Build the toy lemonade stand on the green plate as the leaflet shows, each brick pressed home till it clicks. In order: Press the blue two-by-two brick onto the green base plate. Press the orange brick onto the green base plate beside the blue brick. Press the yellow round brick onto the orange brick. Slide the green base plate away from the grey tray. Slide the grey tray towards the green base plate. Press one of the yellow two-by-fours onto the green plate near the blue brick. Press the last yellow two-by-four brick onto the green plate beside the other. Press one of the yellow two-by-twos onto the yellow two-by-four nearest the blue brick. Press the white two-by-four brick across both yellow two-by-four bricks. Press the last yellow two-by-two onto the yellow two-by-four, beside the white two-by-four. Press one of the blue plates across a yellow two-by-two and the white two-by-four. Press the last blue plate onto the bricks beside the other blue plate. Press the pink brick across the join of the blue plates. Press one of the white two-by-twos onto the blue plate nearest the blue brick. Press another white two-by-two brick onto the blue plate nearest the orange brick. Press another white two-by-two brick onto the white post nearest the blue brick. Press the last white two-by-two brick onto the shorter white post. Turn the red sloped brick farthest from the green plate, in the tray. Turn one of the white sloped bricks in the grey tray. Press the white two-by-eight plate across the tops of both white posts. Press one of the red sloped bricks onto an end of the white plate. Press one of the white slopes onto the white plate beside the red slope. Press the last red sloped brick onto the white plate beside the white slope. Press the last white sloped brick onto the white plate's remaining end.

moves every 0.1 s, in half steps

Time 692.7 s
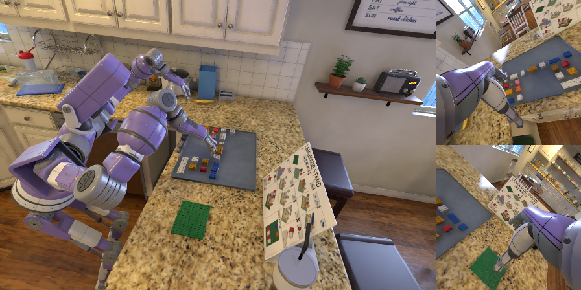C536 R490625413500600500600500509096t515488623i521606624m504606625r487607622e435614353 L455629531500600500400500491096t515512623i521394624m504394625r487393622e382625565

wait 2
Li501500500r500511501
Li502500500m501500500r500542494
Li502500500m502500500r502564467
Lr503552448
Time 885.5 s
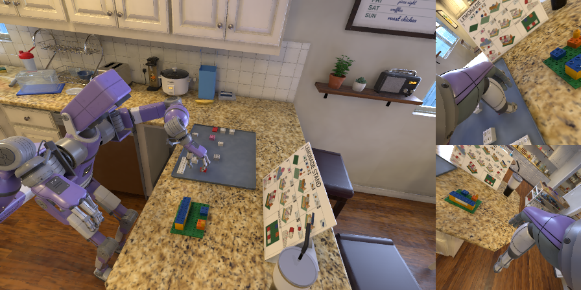C536 R417638350500600500596500472096t515488623i521606624m504606625r487607622e349642327 L490678452501600500401501516037t515479624i524427626m506427625r490459566e451641530

L516500609t500501500i500499500m500499500
L516500606r500500501
L516500606e441510574
L516500606501502501500e438508571
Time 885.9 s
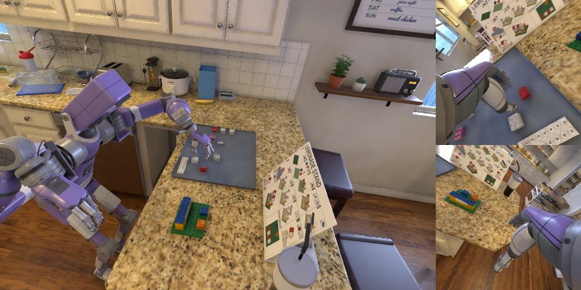C536 R417638350500600500596500472096t515488623i521606624m504606625r487607622e349642327 L494678476500600500401500516039t515480624i524426626m506426625r490460566e439645548

L517500607e439510561
L516500609
L516500609500500500500
L516500606
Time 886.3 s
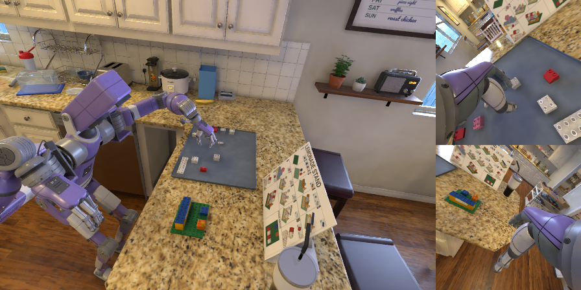C536 R417638350500600500596500473096t515488623i521606624m504606625r487607622e349642327 L497678497500600500402500517039t515480624i524426626m506426625r490460566e426647560

L516500609
L516500606
L517500605500500500500
L515500599
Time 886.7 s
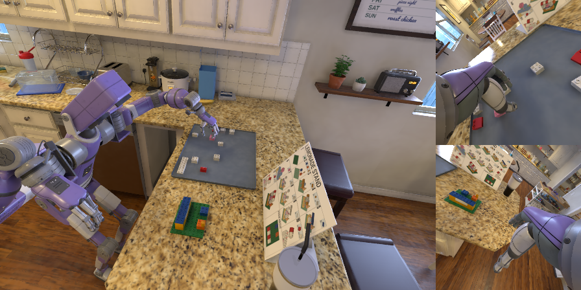C536 R417638350500600500596500472096t515488623i521606624m504606625r487607622e349642327 L501678523500600500402500518039t515480624i524426626m506426625r490460566e416649567

L513502586500502500500
L512502573
L509504557
L506506540
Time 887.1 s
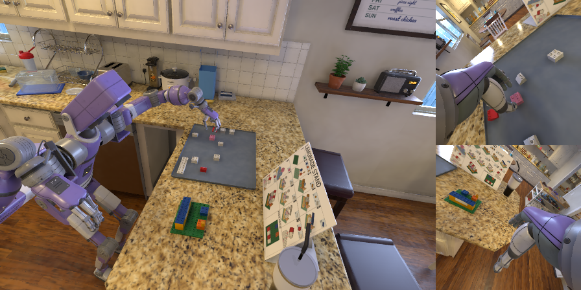C536 R417638350500600500596500472096t515488623i521606624m504606625r487607622e349642327 L504678540500600500402500519039t515480624i524426626m506426625r490460566e412650569

L503504523
hold
hold
hold
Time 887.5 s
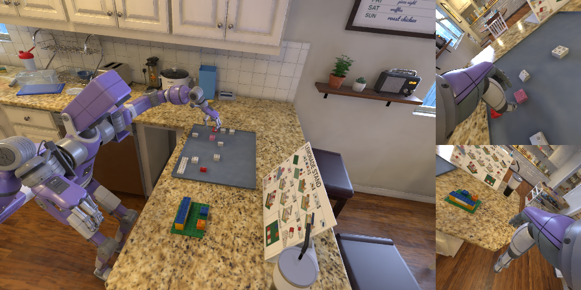C536 R417638350500600500596500472096t515488623i521606624m504606625r487607622e349642327 L504679543500600500402500519039t515480624i524426626m506426625r490460566e412650569

L510516490
L517534483500498500500
L517548486
L510552490
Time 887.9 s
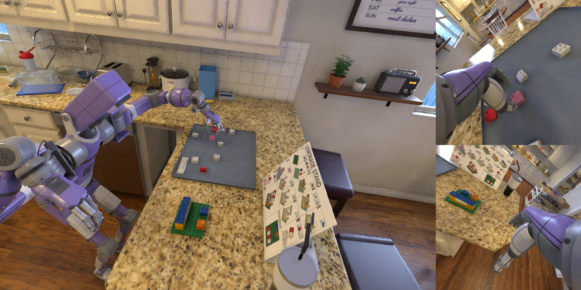C536 R417638350500600500596500472096t515488623i521606624m504606625r487607622e349642327 L507685540500600500402500518039t515480624i524426626m506426625r490460566e414651568

L504546496
L500534500
L500518500
hold
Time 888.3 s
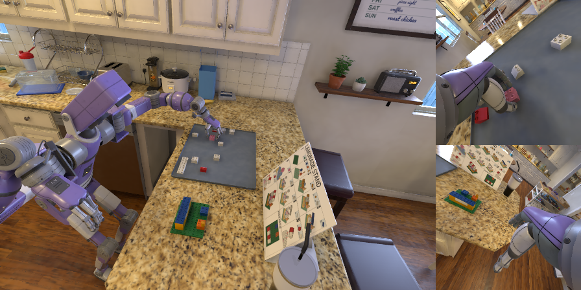C536 R417638350500600500596500472096t515488623i521606624m504606625r487607622e349642327 L507693540500600500402500518039t515480624i524426626m506426625r490460566e413652568

hold
hold
Lt500495500i500505500m500505500
hold
Lt500495500i500506500m500505500
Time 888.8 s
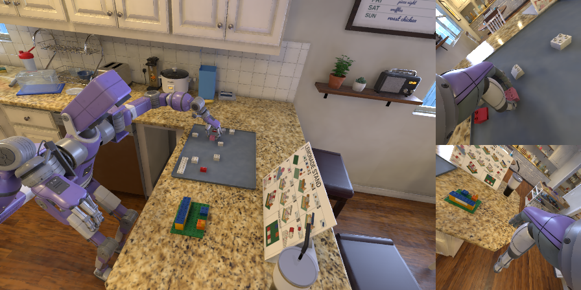C536 R417638350500600500596500472096t515488623i521606624m504606625r487607622e349642327 L507693540500600500402500518031t515476624i524430626m506430625r490460566e413652568

Lt500496500i500506500m500505500
Lt500501500i500506500m500505500
Lt500493499i500504499m500503499
Lt502477493i499509497m500508496r500500498
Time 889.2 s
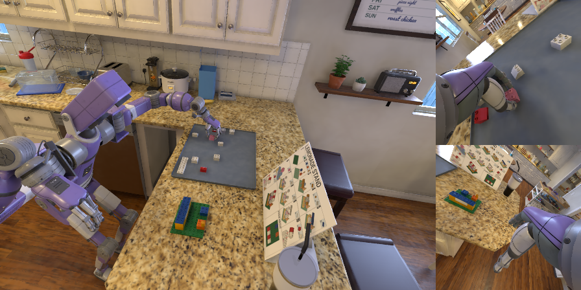C536 R417638350500600500596500472096t515488623i521606624m504606625r487607622e349642327 L507693540500600500402500518028t515477625i524434626m506433625r490460566e413652568

Lt504463486i498515495m499513494r500500497
Lt505461483i497518493m499517492
Li497520493m499519492r500500497
Li497521493r500500497
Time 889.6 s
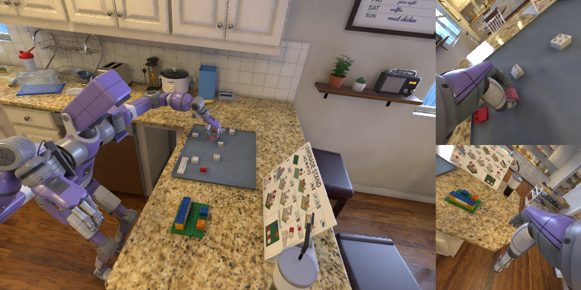C536 R417638350500600500596500472096t515488623i521606624m504606625r487607622e349642327 L507693540500600500402500518025t515473624i524433625m506433625r490460562e413652568

Lt504463484
Lr500500497
hold
L500492500
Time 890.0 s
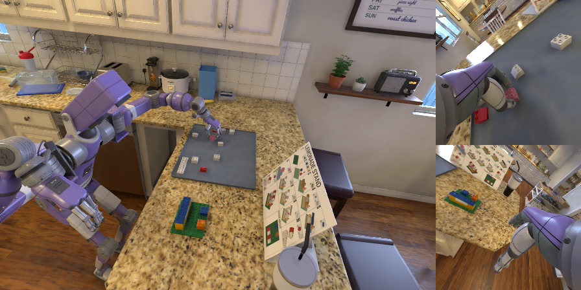C536 R417638350500600500596500472096t515488623i521606624m504606625r487607622e349642327 L507693540500600500402500518025t515473624i524433626m507433625r490460559e413652568

L500476500r500499498
L499458490
L496448473
L491452446r500499499
